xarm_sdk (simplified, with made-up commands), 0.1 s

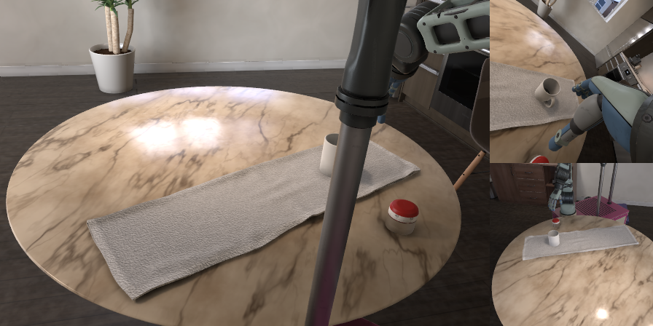R 585 312 987, 0 -1 -100, 89 46 0, 81, tips 12 -13 102, 17 91 103, 3 92 104, -11 92 101, -24 90 84. Camera -310 122 1337, 75 43 -50, 52 -85 5
arm.set_servo_cartesian([584.8, 311.9, 986.8, -180.0, 0.4, 117.6])
arm.set_gripper_position(850)
arm.move_thumb(12.3, -12.5, 102.5)
arm.move_index(17.4, 91.2, 103.2)
arm.move_middle(3.2, 91.9, 104.3)
arm.move_ring(-11.0, 92.0, 101.3)
arm.move_little(-23.7, 90.1, 84.3)

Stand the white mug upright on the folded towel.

arm.set_servo_cartesian([581.0, 307.9, 990.3, -179.9, 0.4, 118.0])
arm.move_thumb(12.4, -12.7, 102.1)
arm.move_index(17.6, 91.3, 102.8)
arm.move_middle(3.2, 91.8, 103.7)
arm.move_ring(-11.0, 91.8, 101.3)
arm.move_little(-23.7, 90.3, 84.3)
